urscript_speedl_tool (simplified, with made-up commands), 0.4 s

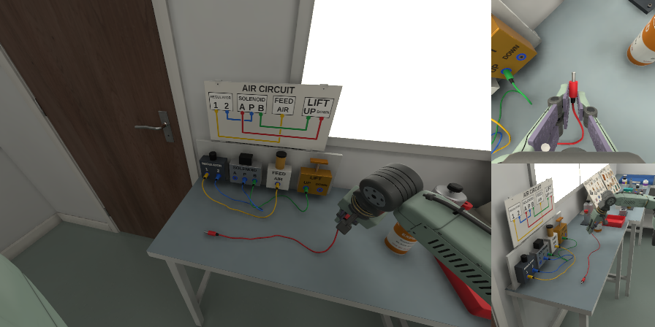R 300 432 349, 16 89 43, 63 24 -74, 12. Base. Camera 517, 0 55 83, 100 0 0

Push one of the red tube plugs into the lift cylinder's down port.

speedl(in_tool([0.030, -0.124, 0.061, 0.20, -0.63, -0.97]), a=5)
rq_move(254)
set_base([0.000, 0.000, 0.000])
